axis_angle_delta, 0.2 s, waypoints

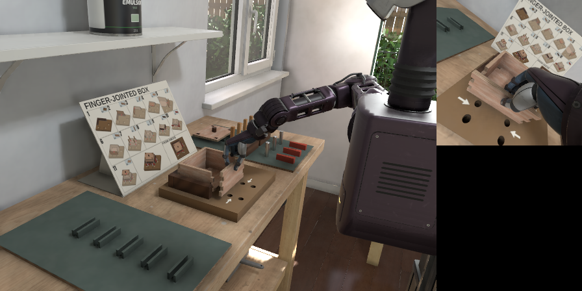R 419 -298 106, 2 17 -98, 99 -11 0, 4, tips 13 30 104, 20 47 105, 6 47 106, -8 35 48, -18 34 44. Base. Camera 149 628 549, 30 -88 -37, -94 -34 5

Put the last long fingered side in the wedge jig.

position: 0.3 0.0 -0.1; gripper: 0.0; thumb: 0.2 1.6 -0.6; index: -0.2 -0.6 -0.2; middle: -0.1 -0.9 -0.4; ring: 0.0 0.0 0.0; little: 0.0 0.0 0.0
base: 0.0 0.0 0.0
